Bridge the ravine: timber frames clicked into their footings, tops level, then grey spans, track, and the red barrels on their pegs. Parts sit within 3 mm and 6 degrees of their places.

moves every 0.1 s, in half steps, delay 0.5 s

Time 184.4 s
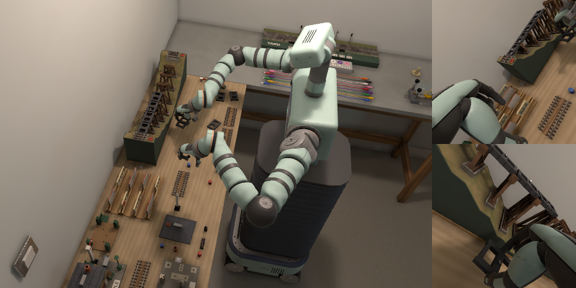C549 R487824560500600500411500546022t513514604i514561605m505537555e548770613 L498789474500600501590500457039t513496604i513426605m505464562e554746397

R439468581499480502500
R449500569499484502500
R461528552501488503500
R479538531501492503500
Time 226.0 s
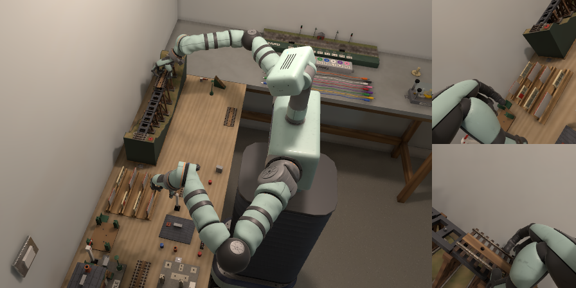C549 R462802601495597476401499517019t514517591i514560592m506537553e561752614 L476789439500600500590500457039t513496604i513426605m505464562e532746363

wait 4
R501500498
R501504498498500499500
R503508499
R503512499
R503512499
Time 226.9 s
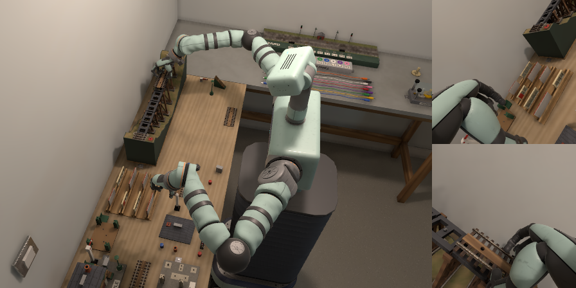C549 R462802601495597476401499517019t514517591i514560592m506537553e561752614 L476789439500600500590500457039t513496604i513426605m505464562e532746363

R502508501
R502504501
R503502499
hold
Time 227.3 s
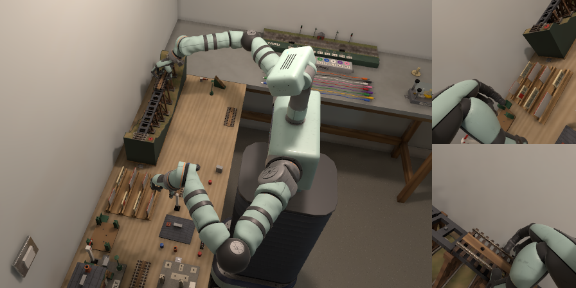C549 R462804601495597476401499517019t514517591i514560592m506537553e561752613 L476789439500600500590500457039t513496604i513426605m505464562e532746363

hold
hold
R503494499t500509498i501491497
Rt499500500i500499500
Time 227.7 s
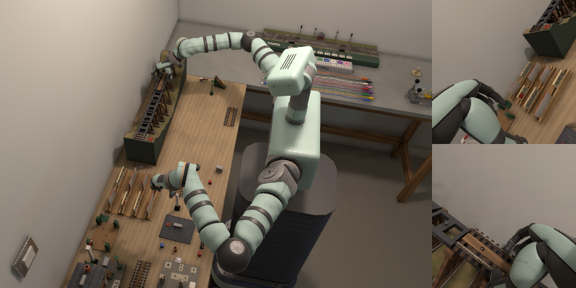C549 R462806601495597476401499517019t514517591i514560592m506537553e560754613 L476789439500600500590500457039t513496604i513426605m505464562e532746363

R503494499t500499500i500501500
R503492499t500498500i500502500
R503490499t500497500i500503500
R503486499t499495500i499506500m500499504
R504468499t499497499i499505499m500499506
R515452499502500501500m500499506
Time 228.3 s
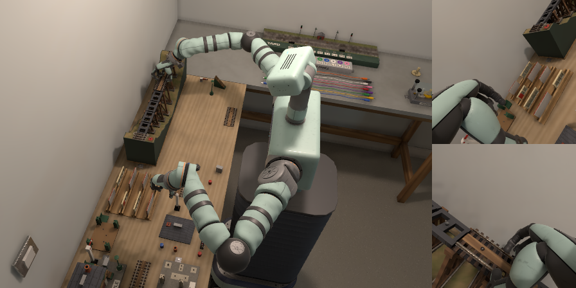C549 R462806601495597476401499517019t514517591i514560592m506537553e561754613 L476789439500600500590500457039t513496604i513426605m505464562e532746363

R551468492m500500505
R589498486503500499500m500500504
R609526484504500499500
R611546483503500499500
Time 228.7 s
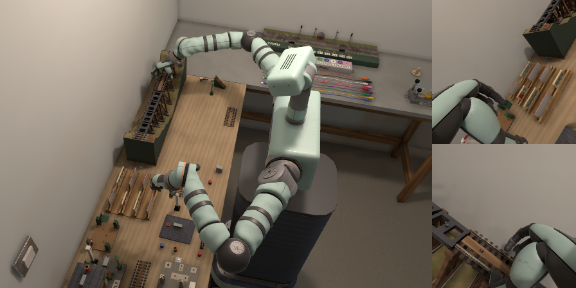C549 R462805601495597476401499517024t514513591i514563592m506537554e561753613 L476789439500600500590500457039t513496604i513426605m505464562e532746363

R610558482501500496500
R610560482501500496500
R608558482503500499500
R606556481
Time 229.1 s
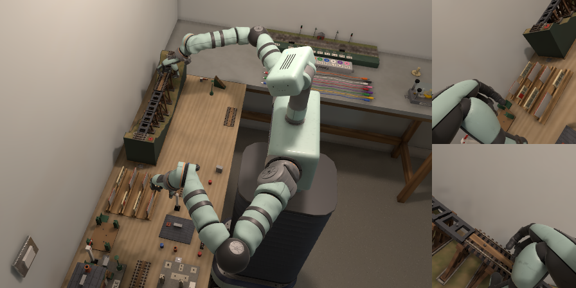C549 R472800600495597478402499517027t513512590i513567591m506536561e571747617 L476789439500600500590500457039t513496604i513426605m505464562e532746363

R595550482501500498500
R585544485
R574540487
R567536489501498498500
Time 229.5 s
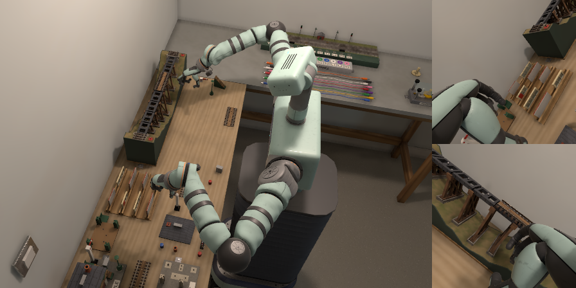C549 R496811596495598480402499518027t513512590i513567591m506536562e588742619 L476789439500600500590500457039t513496604i513426605m505464562e532747363

R563532488
R561530489503500499500
R561530489
R563530490
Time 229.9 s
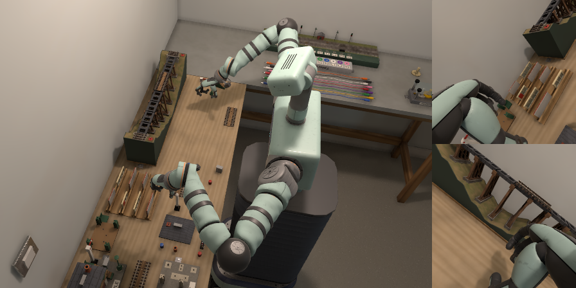C549 R517823593495598481402499518027t513512590i513567591m506536562e598737618 L476789439500600500590500457039t513496604i513426605m505464562e532747363

R558530490
R549528491
R536522493
R525516496
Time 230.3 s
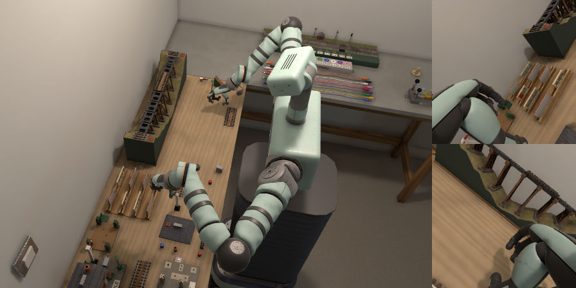C549 R530831591496598482402500518027t513512590i513567591m506536562e602735617 L476789439500600500590500457039t513496604i513426605m505464562e532747363

R513508498
hold
hold
R503506499503500499500
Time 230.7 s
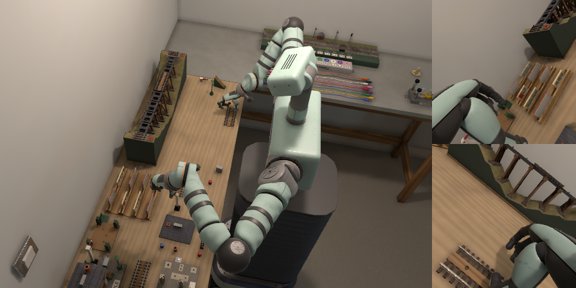C549 R542838588496598482402499518027t513512590i513567591m506536562e603735617 L476789439500600500590500457039t513496604i513426605m505464562e532747363

R503516499
R503522499501500498500
R503522499
R503518499
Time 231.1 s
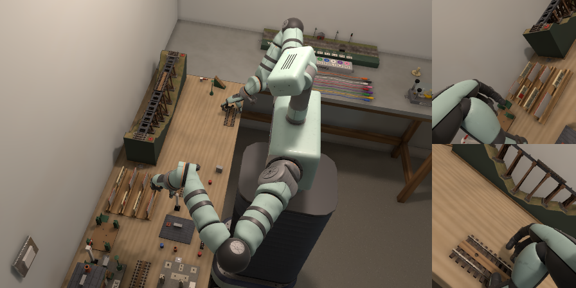C549 R545840588496598482402500518027t513512590i513567591m506536562e603737617 L476789439500600500590500457039t513496604i513426605m505464562e532747363

R502512501
hold
hold
hold
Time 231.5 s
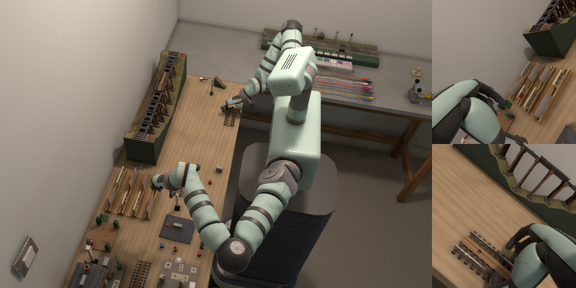C549 R546843588497599483402500518027t513512590i513567591m506536562e603740618 L476789439500600500590500457039t513496604i513426605m505464562e532747363

Rt500502500i500497500
Rt501504500i501495500
Rt501504500
R503498499t501504500i501495500
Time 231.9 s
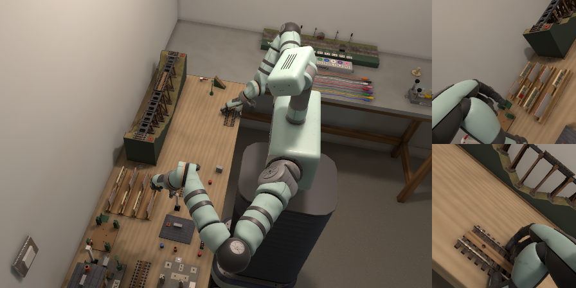C549 R546847588498599483402501518027t513512590i513567591m506536562e602743619 L476789439500600500590500457039t513496604i513426605m505464562e532747363

Ri500495500
Ri500497500
Ri500497499
Rm500500498
Rt500504499i501495499
